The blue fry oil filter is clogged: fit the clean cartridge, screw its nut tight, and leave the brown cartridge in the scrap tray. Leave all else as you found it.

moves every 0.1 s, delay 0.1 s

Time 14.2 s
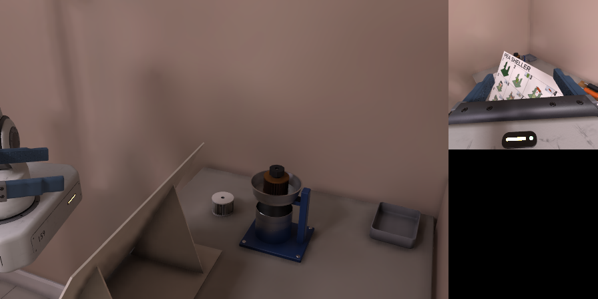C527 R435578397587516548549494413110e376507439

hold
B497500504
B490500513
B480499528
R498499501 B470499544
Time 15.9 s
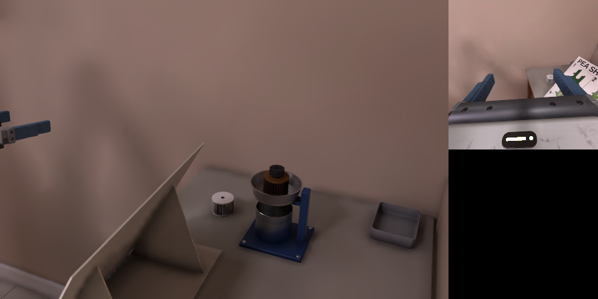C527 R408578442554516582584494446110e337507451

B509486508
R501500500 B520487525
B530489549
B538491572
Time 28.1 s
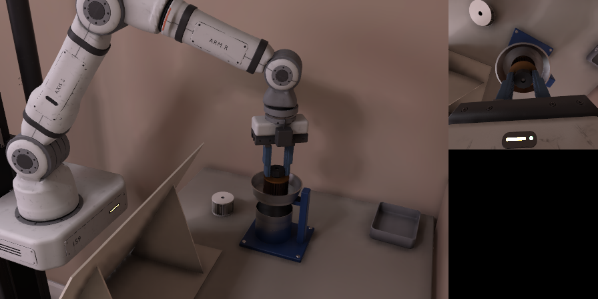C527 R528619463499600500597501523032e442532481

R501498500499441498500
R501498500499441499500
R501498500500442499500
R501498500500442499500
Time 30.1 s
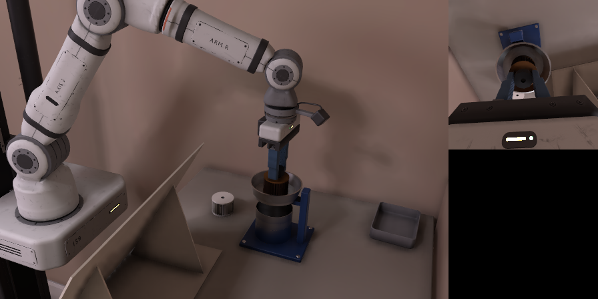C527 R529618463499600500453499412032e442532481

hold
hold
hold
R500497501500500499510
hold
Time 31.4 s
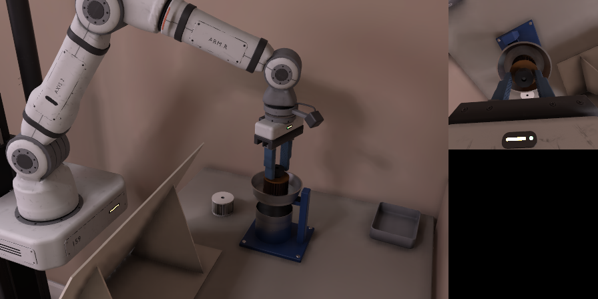C527 R529618463499600500424500435042e441532481

R500500500501557500500
R500499500500558500500
R500500500500558500500
R499500500500558500500
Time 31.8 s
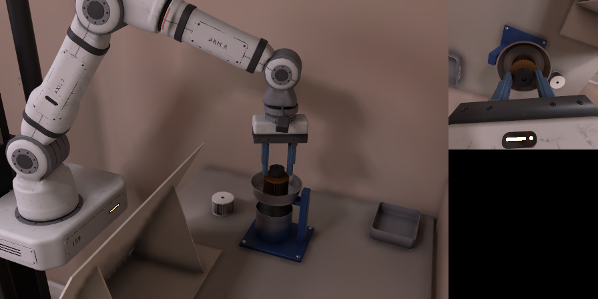C527 R529618463500600500401500511042e442532481

R499500500501558500500
R500500500501558500500
R500500500501558500500
R500499500501558501500
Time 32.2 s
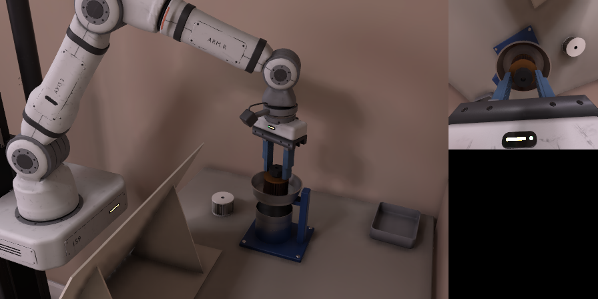C527 R529618463501600500441500580042e441532481

R500500500501558501500
R500500500501558500500
R499500500500558500500
R499499500500558500500
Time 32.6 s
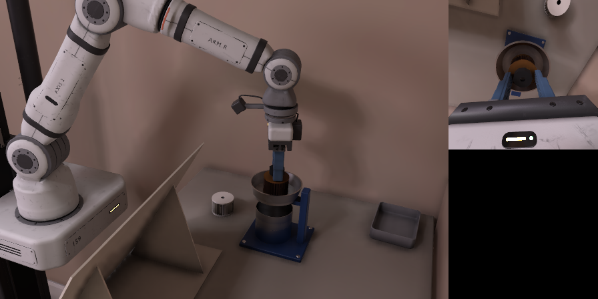C527 R529618463501600500519500598042e441532481

R500500500501558500500
R500500500501559500500
R500500500501559500500
R500500500501558500500
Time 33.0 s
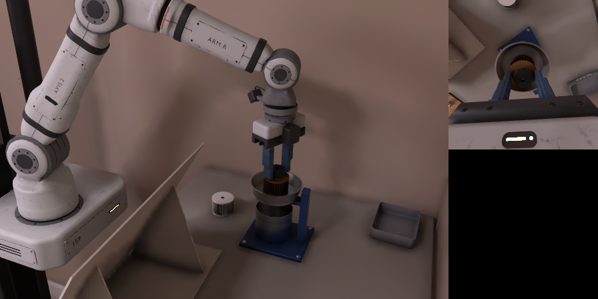C527 R529618463500600500579500561042e441532481

R500500500501558500500
R499499500501558500500
R500499500500558500500
R500499500500558500500
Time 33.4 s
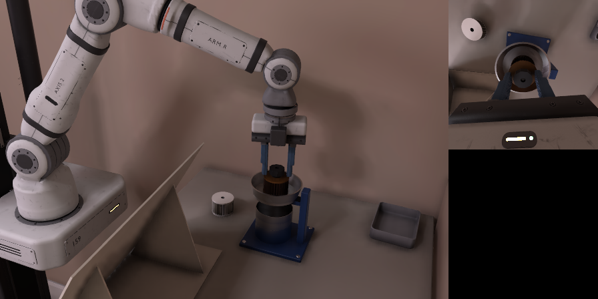C527 R529618463500600500596500472042e441532481

R500500500501557500500
R500500500501555500500
R500500500501547500500
R500500500500534500500
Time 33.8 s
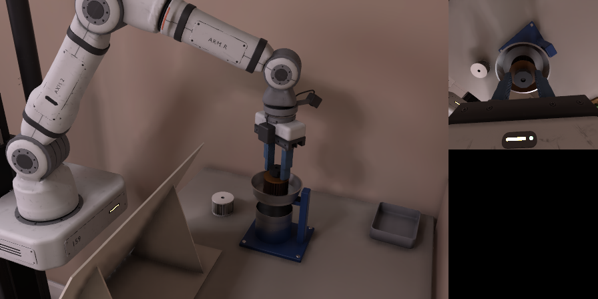C527 R529618463500600500548500412042e441532481

R500500500500521500460
R500499500500509500460
R500499500500502500460
hold
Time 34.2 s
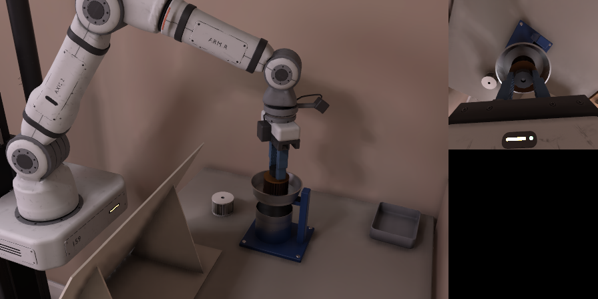C527 R529618463500600500523500403031e441532481

hold
R500500500500500500500
R500500500500495500500
R500499500500485500500
R500499500500472500500
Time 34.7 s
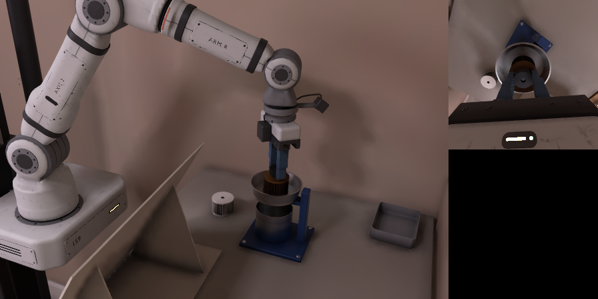C527 R529618463500600500526500403031e442532481

R500499500500458500500
R500499500499449500500
R500499500499444500500
R500499500499443500500
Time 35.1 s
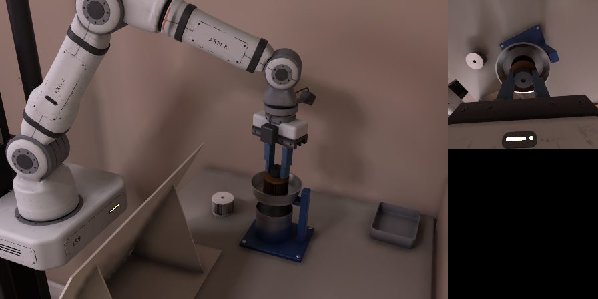C527 R529618463499600500578500438031e442532481

R500499500500442499500
R500499500500442499500
R501499500500442499500
R501499500500442499500
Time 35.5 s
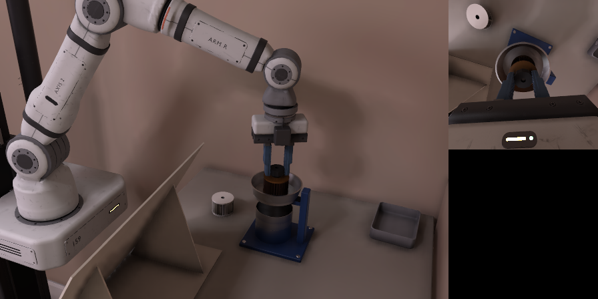C527 R528618463500600500599500515031e441532481

R501499500499442499500
R501499500499442499500
R501498500500441499500
R501498500500441499500
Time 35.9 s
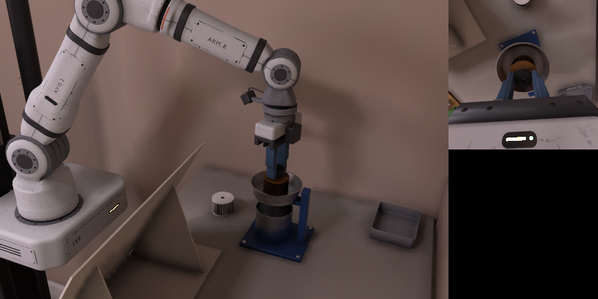C527 R528618463500600500556500583031e441532481

R501498500499442499500
R502498500499442499500
R502498501499442499500
R502498501499442499500
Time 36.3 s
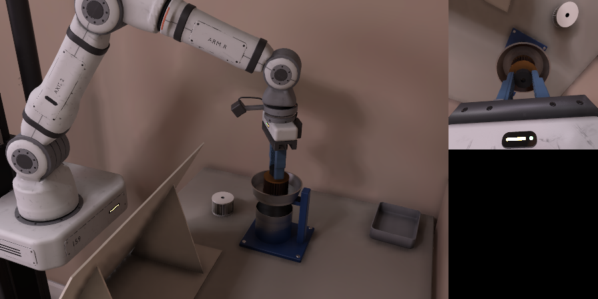C527 R528618463499600500476500597031e441532481

R501498501499442499500
R501498501499442498500
R501498501500442498500
R501498501500441498500
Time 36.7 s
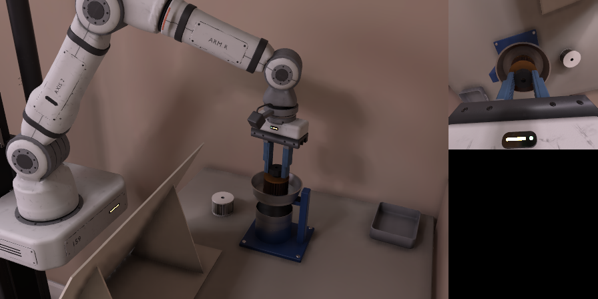C527 R528618463499600500418499557031e441532481

R501498502500441498500
R501498502500442498500
R501497502500442498500
R500497502500443498500
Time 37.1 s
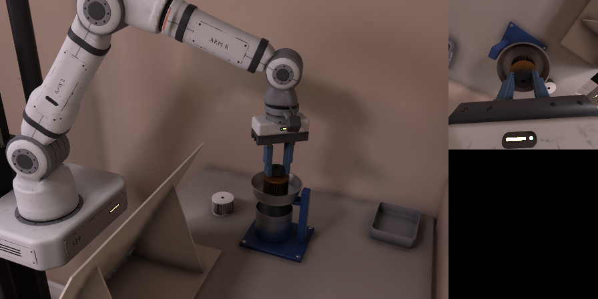C527 R528618462498600500405499468030e442532481

R500497501500445498500
R500497501500453499500
R500497501500465499500
R500497501501479499500
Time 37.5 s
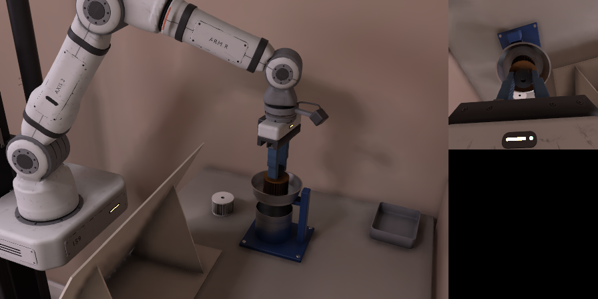C527 R529618463499600500450499414030e442532481

R500497501501491499500
hold
hold
R500497501501500500511
hold
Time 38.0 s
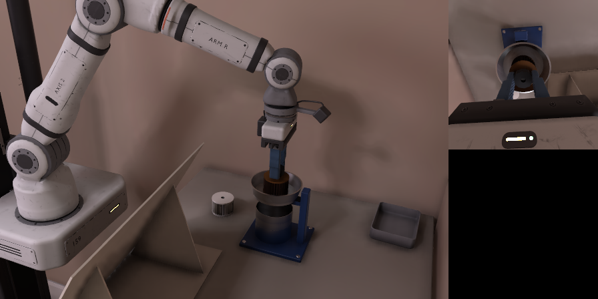C527 R529618463499600500461499408030e441532481

hold
hold
R499502500500502500500
R499502500500510500500
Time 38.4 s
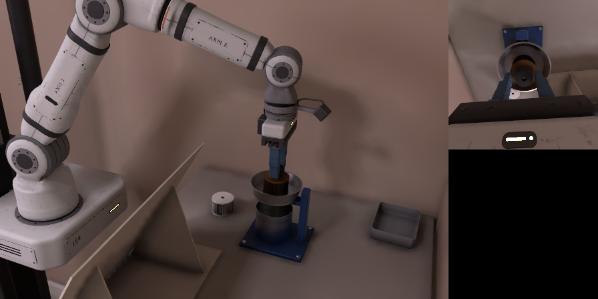C527 R529617463499600500461500408041e441532481

R499502500500520500500
R500501500500534500500
R500501500500546500500
R500500500501554500500
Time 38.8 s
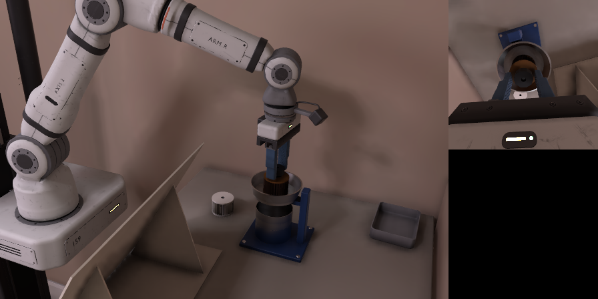C527 R529618463500600500438500422041e441532481

R500500500501557500500
R500499500501558500500
R500499500500558500500
R500500500500558500500
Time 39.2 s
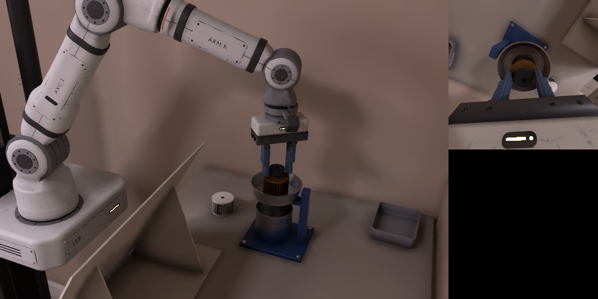C527 R529618463500600501402500479041e441532481

R500500500501558501500
R500500500501558501500
R500500500501558500500
R500500500500558500500
